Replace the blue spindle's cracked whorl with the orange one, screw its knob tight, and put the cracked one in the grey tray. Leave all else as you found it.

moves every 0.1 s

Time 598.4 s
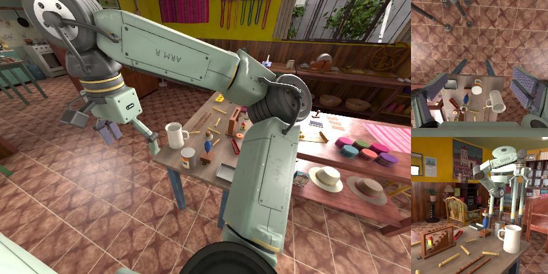C540 R456562313500600500407500536120e539535317

hold
B505500500
B518500500
B535500500
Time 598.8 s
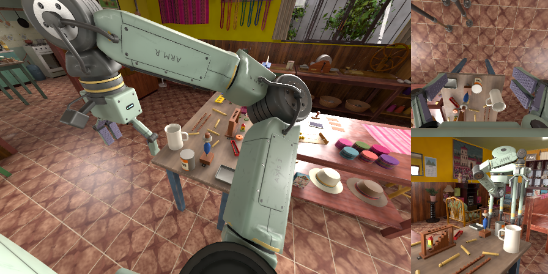C540 R456562313500600500407500536120e539535317

B548500500
B551500500
B547500500
B534500500
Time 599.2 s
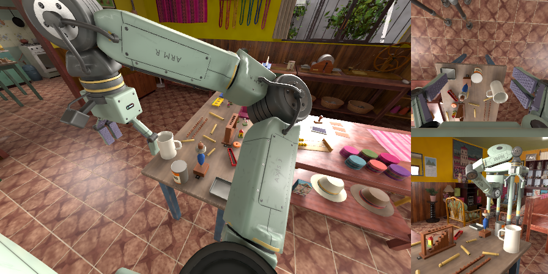C541 R456562313500600500407500536120e538535314

B517500500
hold
hold
hold
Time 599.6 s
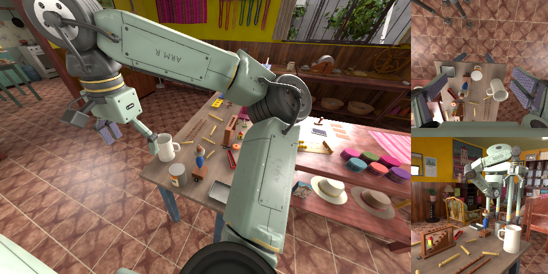C540 R456562313500600500407500536120e539535317

hold
hold
hold
R506502506500508500460
R512504512500519500460
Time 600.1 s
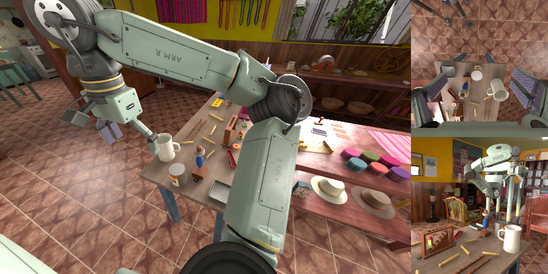C540 R456562313500600500408500539119e540535316

R517507517500533500460
R519508520500543500460
R520508520500549500460e520498487
R518506518500550500460e516507495
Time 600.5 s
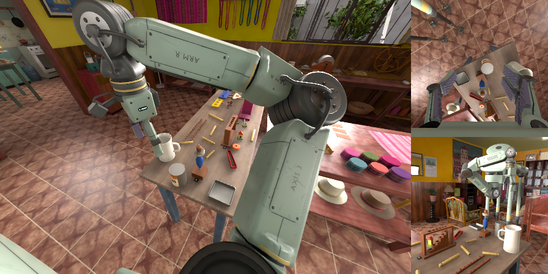C540 R464565321500600500444500583088e549533310

R516506517500549500461e513504494
R516506516500551500500e513503493
R514506514501550500500e511500492
R514507514501551500500e510504496
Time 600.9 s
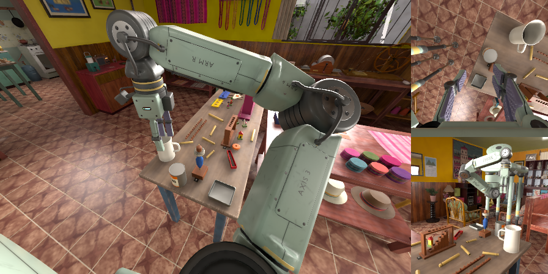C540 R470568328500600500511500599051e554534307

R513506514500551499500e509503495
R513506513500551500500e508505497
R513506513500550500500e508500493
R513506513500550500500e508501495
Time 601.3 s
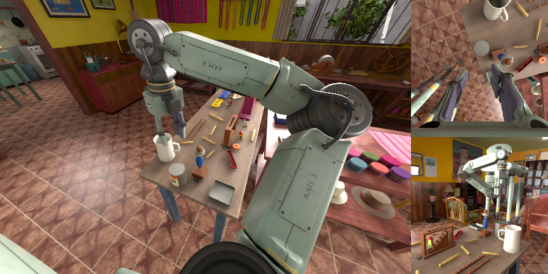C540 R476570333500600500574500567049e558536305

R513506513500550500500e507504497
R512507513500550500500e507504497
R512507513500550500500e506503496
R513507513500550500500e506501495
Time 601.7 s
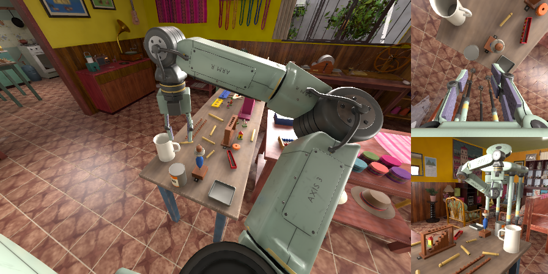C540 R481573339500600500600500502049e561537304

R513507513500550500500e507503496
R514508514500551499500e506502496
R514509514500551499500e506505498
R514509514501550500500e506504497
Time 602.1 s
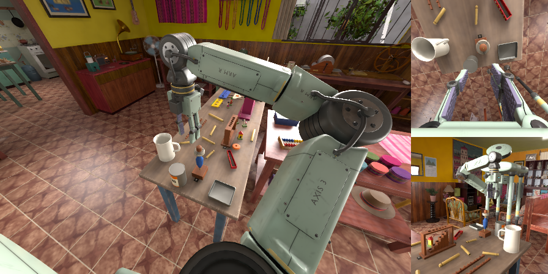C540 R487576344500600500577500436049e563538302

R515511515501551500500e507502495
R516513516500550500500e506506498
R517516517500548500500e506504497
R516519517500544500500e505499494
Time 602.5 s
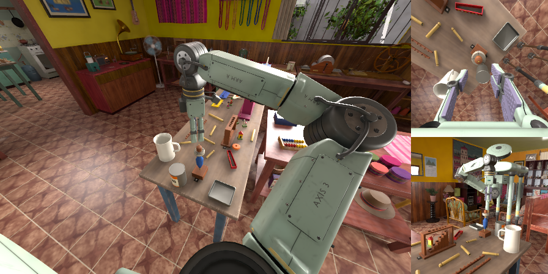C540 R493582351500600500517500401049e566540301

R512516513500532500500e503496494
R507511507500518500500e502499497
R504505503
R501502501501502500500
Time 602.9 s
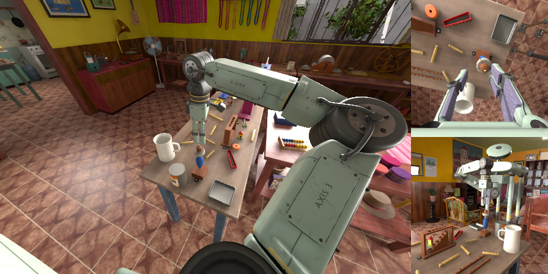C540 R497587354500600500485500401049e567539299

hold
R499500500500500500500
R500499500
hold
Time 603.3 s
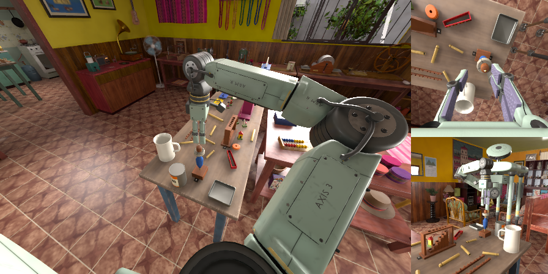C540 R497587355500600500484500401049e567539299

hold
hold
R497508496500503500486
R495517492500507500500
R495525491500511500500
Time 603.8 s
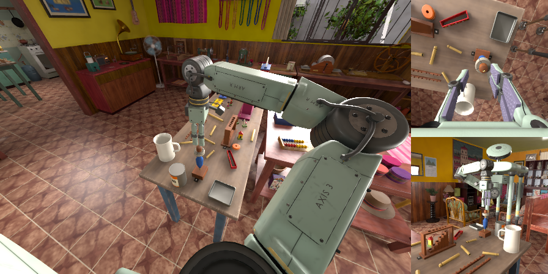C540 R496589354500600500482500402045e568540299

R496527493500513500500
R498523496500510500500
R500515498500506500500
R500507499
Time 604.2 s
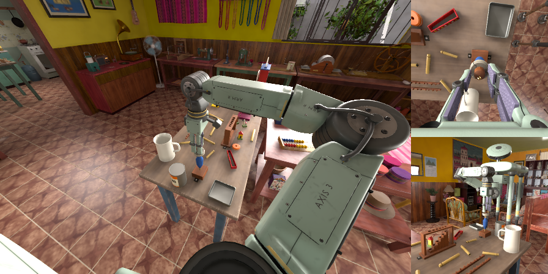C540 R495599351500600500467500406035e568541299

R500502500
hold
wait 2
R500500500500500500476
hold
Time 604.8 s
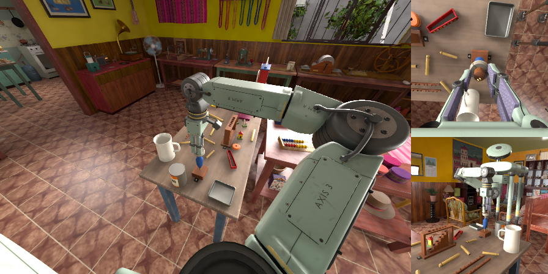C540 R495600351500600500466500406035e568541299

hold
hold
hold
hold
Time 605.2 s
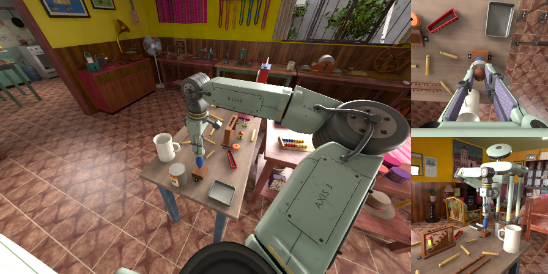C540 R495600351500600500466500406022e568541299

hold
hold
hold
hold
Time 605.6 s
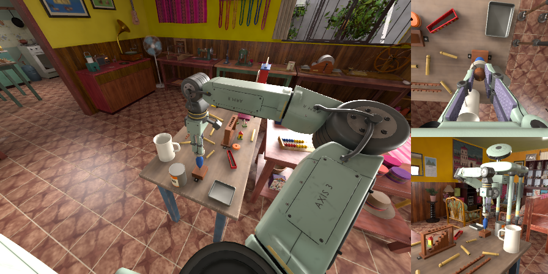C540 R495600351500600500466500406022e568541299

R500500500500492500500
R500500500500478500500e503512505
R500500500500463500500
R500500499500452500500
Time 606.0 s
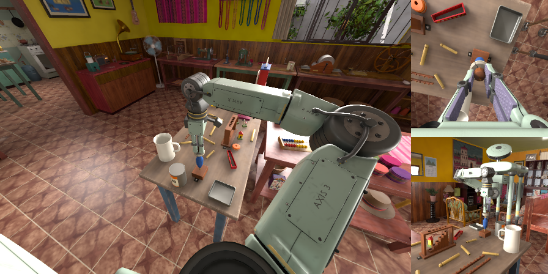C540 R495600351500600500485500401021e569544300

R500500499500446500500
R500500500500444500500e502523510
R500500500500443500500
R500500500500443500500
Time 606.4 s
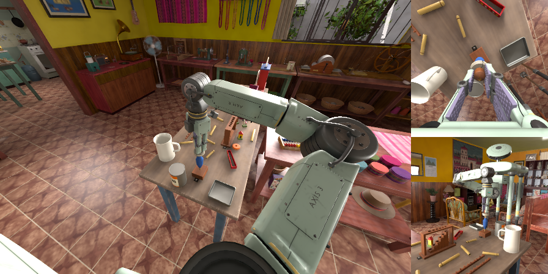C540 R495599351500600500565500424021e570553304

R500500500500443500500e500511505
R500500500500443500500e500504502
R500500500500443500500
R500500500500443500500e500498499
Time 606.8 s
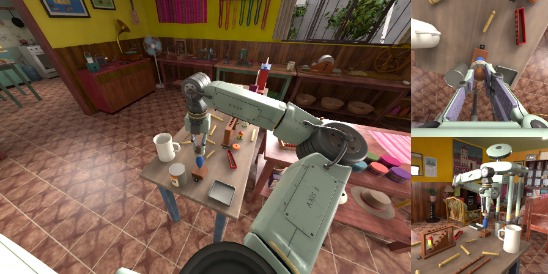C540 R495600351500600500600500494021e571557306

R500500500500443500500
R500500500500444500500e500495498
R500500500500444500500e500497499
R500500500500444500500e500497499
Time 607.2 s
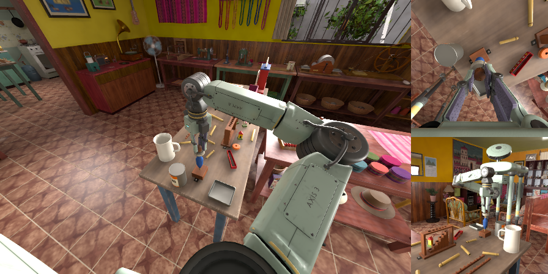C540 R495600351500600500574500567021e571556305

R500500500501443500500e500498499
R500500500501443500500
R500500500500443500500e500500500
R500500501500443500500e500500500
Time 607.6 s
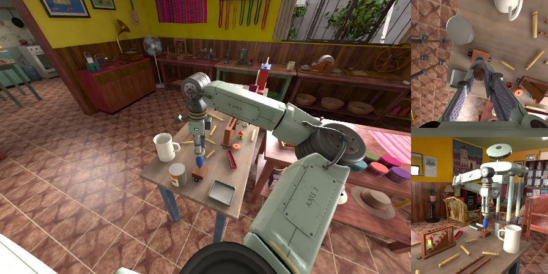C540 R495600351500600500513500599021e570556306

R500500500501443500500e500495498
R500500500501443500500e500500500
R499500500500444500500e500500500
R499500500500444501500e500499499
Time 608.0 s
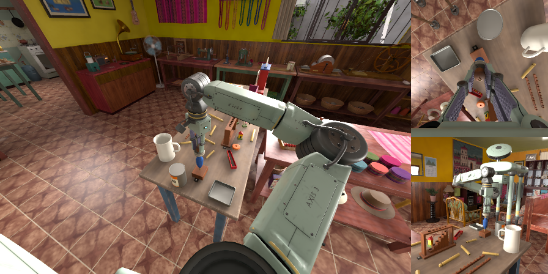C540 R495600351501600500437501578021e570556305

R499499500500444501500
R499499500500443500500e501501500
R499499500500443501500e501502500
R499499500500443501500e501499499
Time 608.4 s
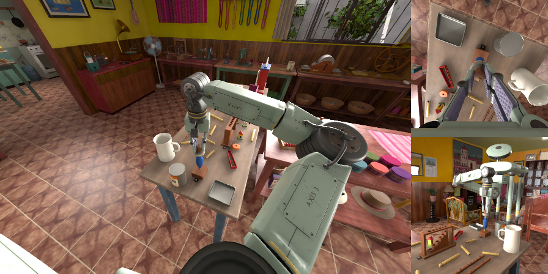C540 R495599351501600500400501509021e570556305

R499499500500443500500e501499499
R499499500500443501500
R499499500500455501500
R499499500500476500500
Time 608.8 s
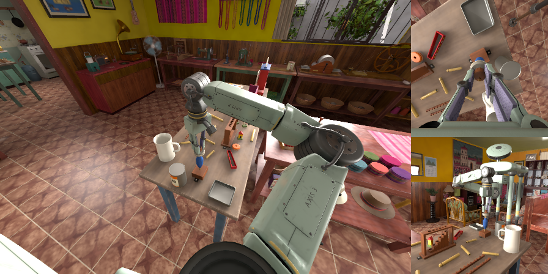C540 R495599351500600500424501435021e570559306

hold
hold
R500499500500504500510
R500499500500511500509
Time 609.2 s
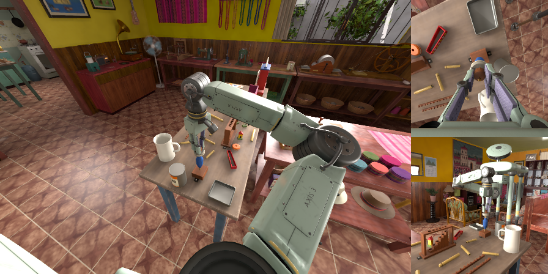C540 R495599351500600500431501428023e570559307

R500500500500528500500e500488495
R500501500500544501500
R501500500500554500500
R500499499500555500500
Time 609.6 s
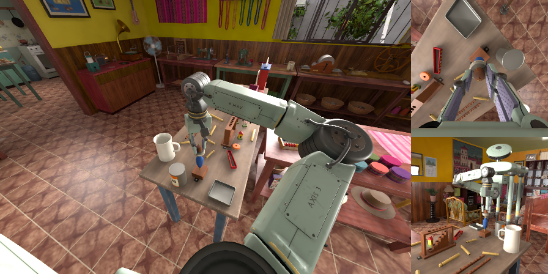C540 R495599351500600500403500474031e570553304

R500500500500554500500
R500500500500554501500
R501500500500556501500e499493497
R500500500500556500500e500498499
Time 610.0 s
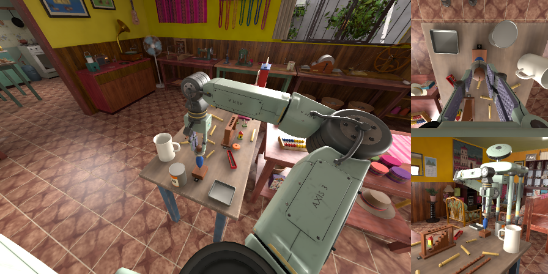C540 R495599351500600500408500540031e570547301

R500500500500555500500e500504502
R500500500500555500500
R500500500500555500500e501501500
R500499500500555500500e500499500
